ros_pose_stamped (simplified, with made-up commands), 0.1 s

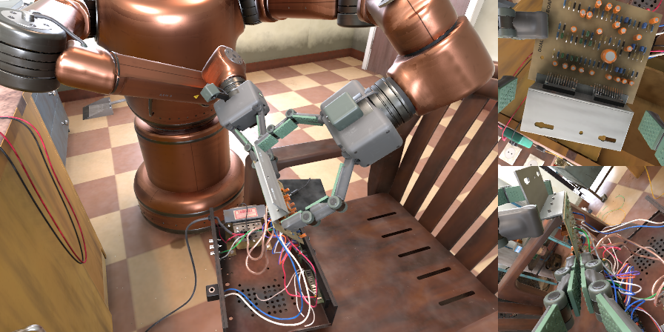R 737 76 674, 89 4 -45, -25 -78 -57, 2. L 822 44 718, -24 -71 -66, 96 -9 -25, 138. Camera 1140 -100 1006, -76 26 -59, 33 94 -1
right_pose: {position: {x: 0.7375, y: 0.0760, z: 0.6743}, orientation: {x: -0.807, y: 0.271, z: -0.490, w: 0.190}}
right_gripper: {position: 0.0024}
left_pose: {position: {x: 0.8217, y: 0.0442, z: 0.7179}, orientation: {x: 0.640, y: 0.650, z: -0.369, w: 0.178}}
left_gripper: {position: 0.1380}

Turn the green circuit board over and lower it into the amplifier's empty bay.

right_pose: {position: {x: 0.7373, y: 0.0758, z: 0.6743}, orientation: {x: -0.806, y: 0.271, z: -0.491, w: 0.190}}
right_gripper: {position: 0.0005}
left_pose: {position: {x: 0.8214, y: 0.0440, z: 0.7178}, orientation: {x: 0.640, y: 0.650, z: -0.369, w: 0.178}}
